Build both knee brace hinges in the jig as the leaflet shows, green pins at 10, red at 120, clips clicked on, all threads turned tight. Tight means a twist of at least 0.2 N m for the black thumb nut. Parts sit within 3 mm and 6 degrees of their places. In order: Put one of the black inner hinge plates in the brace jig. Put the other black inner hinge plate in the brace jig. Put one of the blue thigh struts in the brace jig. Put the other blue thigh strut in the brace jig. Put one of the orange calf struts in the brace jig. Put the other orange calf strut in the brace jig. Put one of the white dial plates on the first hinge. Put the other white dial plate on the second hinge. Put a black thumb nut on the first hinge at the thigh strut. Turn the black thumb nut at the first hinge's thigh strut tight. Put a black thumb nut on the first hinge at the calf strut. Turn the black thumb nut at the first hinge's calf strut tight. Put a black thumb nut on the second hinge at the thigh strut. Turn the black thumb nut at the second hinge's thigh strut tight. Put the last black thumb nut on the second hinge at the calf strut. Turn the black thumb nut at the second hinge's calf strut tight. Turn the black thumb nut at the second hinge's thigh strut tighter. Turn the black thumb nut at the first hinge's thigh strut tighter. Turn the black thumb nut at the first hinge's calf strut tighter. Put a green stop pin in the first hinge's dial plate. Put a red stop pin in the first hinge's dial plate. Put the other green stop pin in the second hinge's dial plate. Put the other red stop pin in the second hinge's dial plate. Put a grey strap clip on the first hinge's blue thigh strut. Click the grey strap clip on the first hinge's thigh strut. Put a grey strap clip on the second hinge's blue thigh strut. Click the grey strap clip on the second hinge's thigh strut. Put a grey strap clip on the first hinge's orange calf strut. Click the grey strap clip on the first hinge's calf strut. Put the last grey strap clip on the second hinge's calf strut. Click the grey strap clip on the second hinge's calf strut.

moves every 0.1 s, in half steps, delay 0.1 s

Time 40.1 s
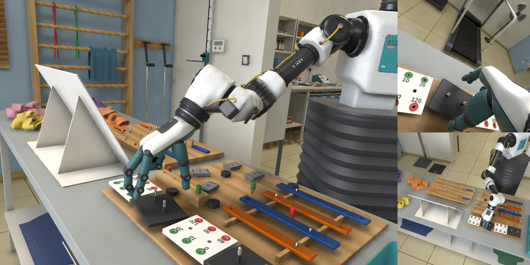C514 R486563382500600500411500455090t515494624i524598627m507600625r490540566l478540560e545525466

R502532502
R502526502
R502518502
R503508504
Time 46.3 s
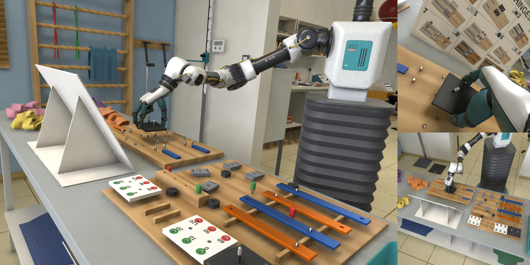C514 R461558505501600501415501447076t514504625i523596627m507594625r490543556l478542551e542515574

R468524492498478502500
R487536496500488502500t501517499
R498538498
R504524501
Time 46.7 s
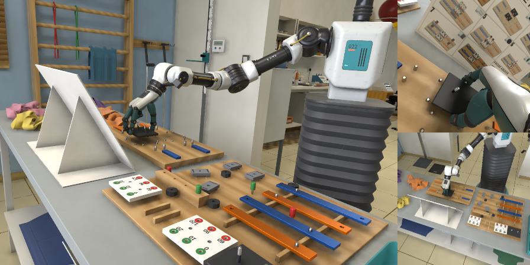C514 R454565503500600500423501436076t515505624i523596627m507594625r490543556l478542551e542516560

hold
hold
hold
R504496501
R504498501498500500500
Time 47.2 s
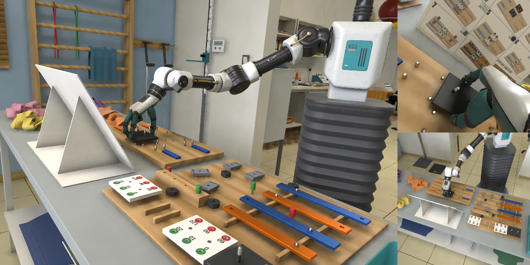C514 R454567503500600500423500436076t515505624i523596627m507594625r490543556l478542551e542517560

R507502505
R507502507496500501500
R507506505
R505506503
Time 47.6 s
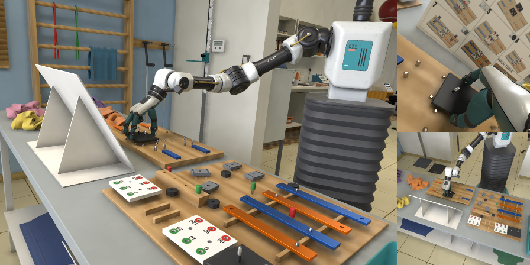C514 R455568503500600499423499436076t515505624i523596627m507594625r490543556l478542551e542517562

R504508501
R502504500
R504502499
hold
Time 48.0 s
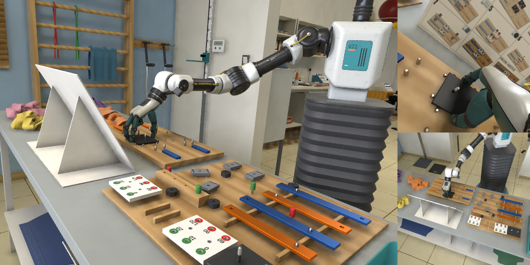C514 R455570503500600498423499436076t515504624i523596627m507594625r490543556l478542551e543518561

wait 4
R505494503
hold
hold
hold
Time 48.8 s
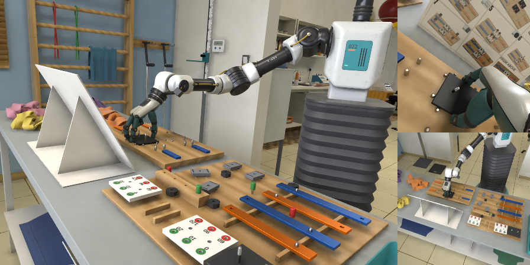C514 R455570504500600498423499436076t515504624i523596627m507594625r490543556l478542551e543518562

R502496502t500513500i500498500m500491500
Rt500504500i500499500m500497500
Rt500499500i500501500m500501500
Rt500497500i500503499m500503500
Rt500497500m500505500
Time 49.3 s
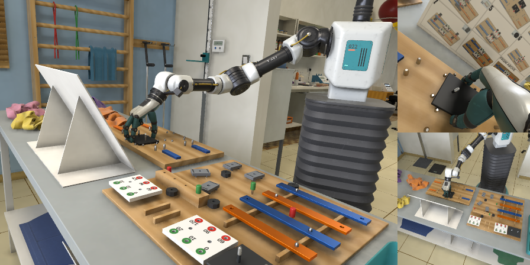C514 R455570504500600498423499436077t515502624i523595627m507595625r490543556l478542551e543518561

hold
Rm500502500
hold
R505494503
R505490503i500504499
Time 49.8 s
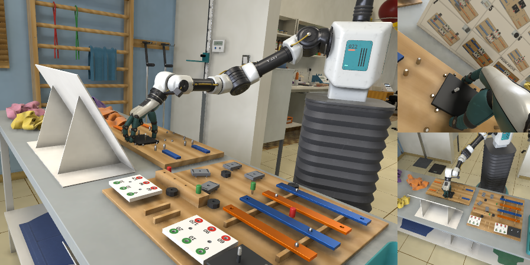C514 R455570503500600498423499436083t515500624i523595627m507599625r490543556l478542551e543518561

R505480503t500495500i501506499m500501500r500499501l500499501
R504450501t500494500i501510497r500500503
R506426497500500500500i501508498r500499504l501498505
R515428481500502500500i500504499r500497504l501499504
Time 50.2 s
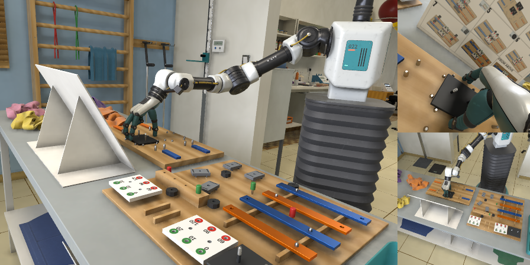C514 R455567504500600498423499436090t515495624i524601626m507600625r490542557l478541552e542517563

R531454458500506500500i500498501r500497504l501498504
R548478430500510500500i500495501r500498504l500500504
R561488410502512500500r500500502
R567496400502512500500i500500499r500500502l501500502
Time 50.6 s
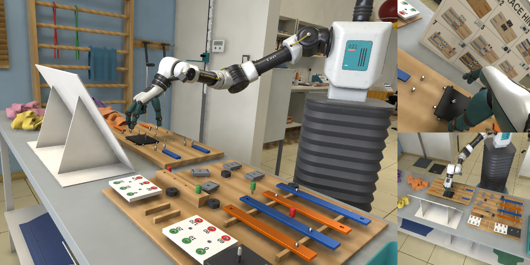C514 R459557496500600498421499439092t514494624i524601626m507600625r490539563l479539557e542517562

R567496398502512500500l501500501
R565498401502514500500r500500502
R566496403500514500500r500501501
R555496421500510500500r500501501
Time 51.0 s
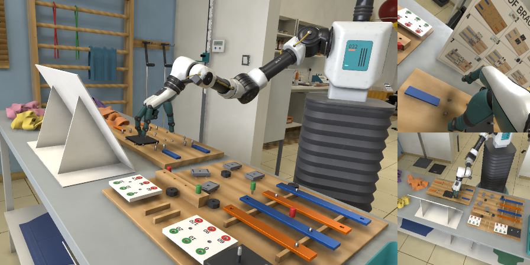C514 R474557474500600500415500447090t515494624i523597627m507600625r490539565l479539559e553526539

R539496446500506500500
R520496474
R509496492
hold
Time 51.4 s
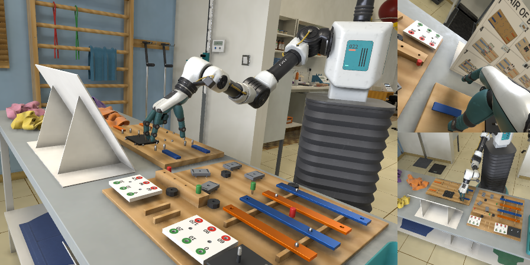C514 R480557464500600500413500451090t515494624i523597627m507600625r490540566l479539559e557526532

hold
hold
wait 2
R500498502
hold
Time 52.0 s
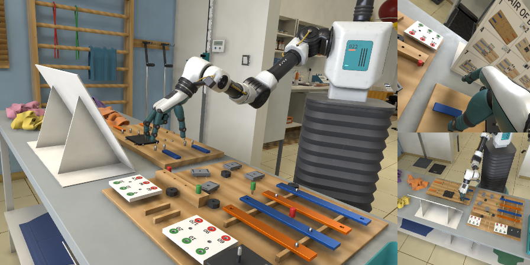C514 R480557464500600500413500451090t515494624i523597627m507600625r490540566l479539559e557526532

R502496502
hold
hold
B501501500
B505503501
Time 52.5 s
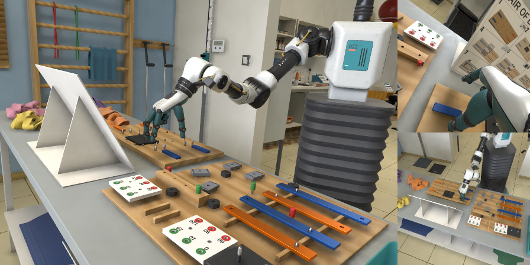C514 R480557464500600500413500451090t515494624i523597627m507600625r490540566l479539559e557526532

B511507503
B518511506
B524514507
B530517509
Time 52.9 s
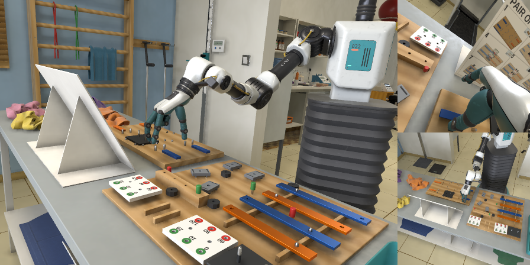C514 R483557454500600499414500449090t515494624i523597627m507600625r490540566l479539559e558527523

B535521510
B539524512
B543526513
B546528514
